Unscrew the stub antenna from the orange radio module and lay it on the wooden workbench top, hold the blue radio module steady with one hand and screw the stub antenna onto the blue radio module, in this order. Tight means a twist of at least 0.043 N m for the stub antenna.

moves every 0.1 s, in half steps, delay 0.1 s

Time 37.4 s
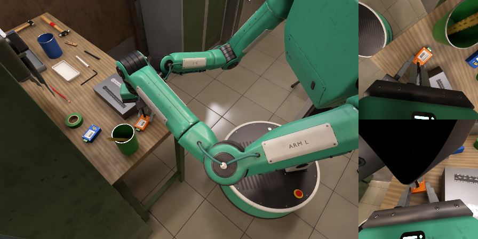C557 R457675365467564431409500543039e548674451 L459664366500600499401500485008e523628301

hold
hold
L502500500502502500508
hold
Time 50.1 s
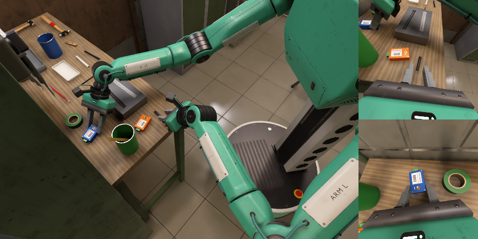C557 R411675353472576442410500544039e511641425 L476671367440564548563500578026e547633256

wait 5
L501498502
hold
hold
hold
R506486501500498500500 L499500504500502500500
R511470505 L497504505500506500500
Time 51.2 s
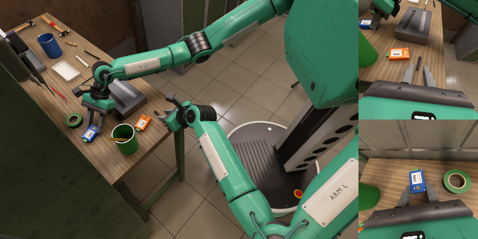C557 R411675353472577442410500543039e511641425 L476671367440564548563500577026e547633256

R524450512500498500500 L494508509500510500500
R538438520500496500500e508516525 L491510512500512500500
R553436528500494500500e517526533 L491510512500510500500
R566442533500494500500 L492512508500508500500
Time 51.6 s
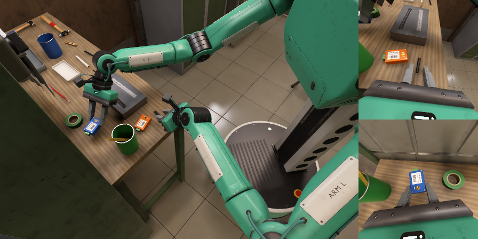C557 R417664356473577442409500541039e512643430 L474673369444564553569500573026e546631256

R573458537498494500500 L497510505500506500500
R572470534498494500500 L499506504
R555482526 L502506500
R535490517
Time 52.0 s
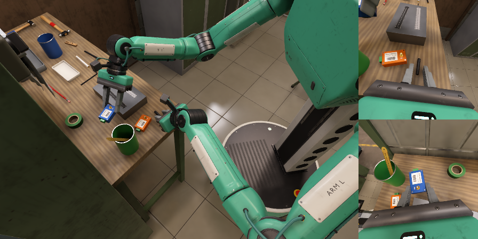C557 R431656363475576440408499538039e518651440 L473675370446564555571500570026e545631257

R516496508500498498500
hold
R502496500
L502498500500500500474
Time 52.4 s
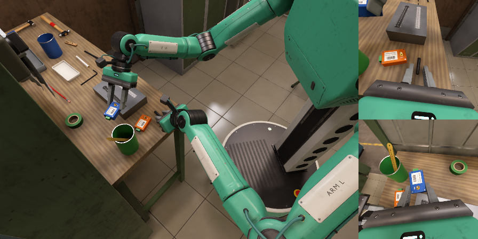C557 R434655365476577440407500537039e519653442 L473676370446564555571500570026e545631257

hold
hold
hold
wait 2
L502494500
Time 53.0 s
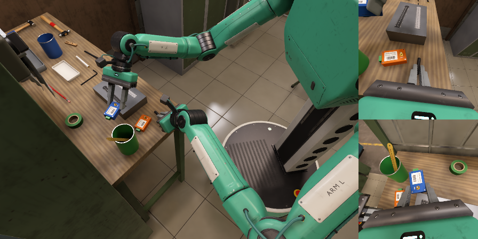C557 R434655365476577440407500537039e519653443 L473676370446564555571500570007e545631257

R504498501 L502486499
R509498504 L505476495500498498500
R518496509 L508466492503496495500
R540496520500498500500 L512460486509490488500
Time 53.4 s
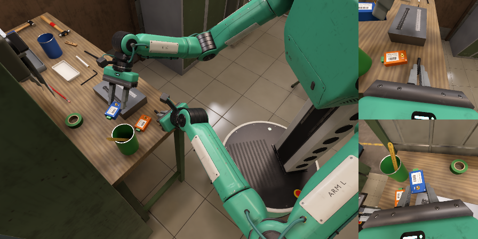C557 R435655365476577440407500538039e520653443 L474672369446565554570499571007e545630256

R565498531500496500500 L515456483516484479500e505478481
R581504541500496500500 L516456479522478470500e507480479
R586510542500494500500 L518456476528472462500e514488479
R584518542498494500500 L521458474529466458500e518496478
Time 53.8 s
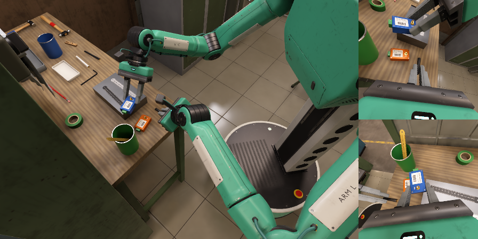C557 R449656372477577440407500536039e527660451 L477663365451567556558476578007e546626252

R579524538498496500500 L520460476530464456500e515494481
R572532534500496500500 L518464478530464454500
R561538530500494500500 L517466482528464453500
R546544524 L513470489526462453500
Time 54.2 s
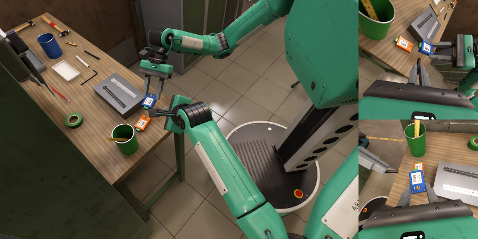C557 R466662380479576439405499532039e540667461 L481655359459569559521444580007e550625247

R535546517500498498500 L509472496525462451500
R522540510500498498500 L505478505523462450500
R513534505 L503484513523460450500e481500520
R506526501 L498488524520460451500
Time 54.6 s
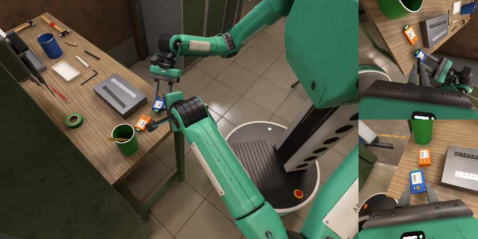C557 R472672383481576439405500530039e549671467 L482649359469572561474431568007e550626248

R502516500 L494492532518460451500
R502508500 L491498537516460451500
R502504500500500502515 L487504542515460450500
R502502500500500502513 L486508546514460452500
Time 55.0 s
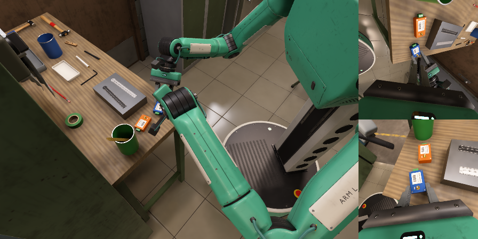C557 R472676384481577439405500530039e552672467 L480649366478574563432442544007e544627255

L486512548512460451500
R502498500 L484516548510458451500
L484520546510460453500
R502498500498500501500 L488524540509462457500
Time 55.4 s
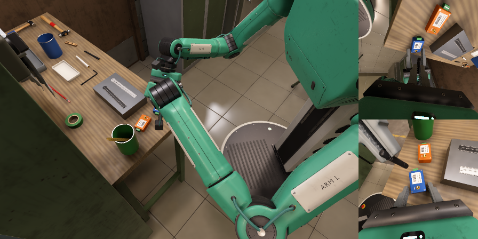C557 R472676384480576439405500530052e552672467 L476652377487576564405472515007e538631267

R502496500493500502500 L490526533506466460500
R502496500487500503500 L494524523503476472500
R500496500484500504500 L496522516502486482500
R500496500482498506500 L500518510
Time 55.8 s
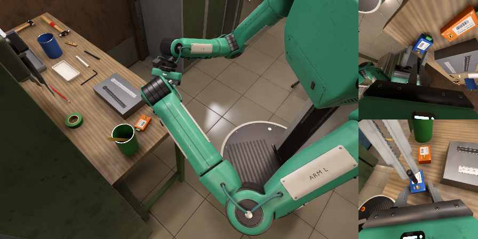C557 R472676384479572433405500530052e554673468 L474658384494576565400497493007e535634276

R500496498482498506500 L501510504500498498500
R502498499486500505500
R502498500491500502478
hold
